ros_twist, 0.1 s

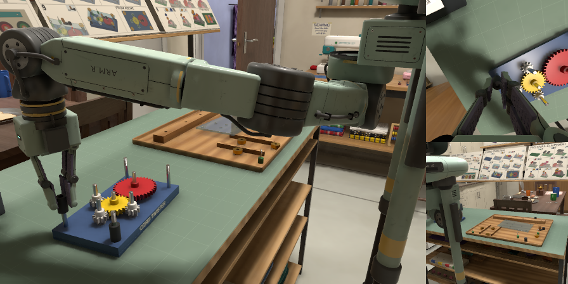R 639 469 84, 0 0 -100, -35 -94 0, 15. Base. Camera 166 795 384, 43 -83 -36, -88 -47 0

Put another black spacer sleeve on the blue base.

twist: {linear: {x: -0.009, y: 0.000, z: -0.010}, angular: {x: -0.03, y: 0.03, z: 0.00}}
gripper: {position: 0.009}
cmd_vel: {linear: {x: 0.000, y: 0.000}, angular: {z: 0.00}}
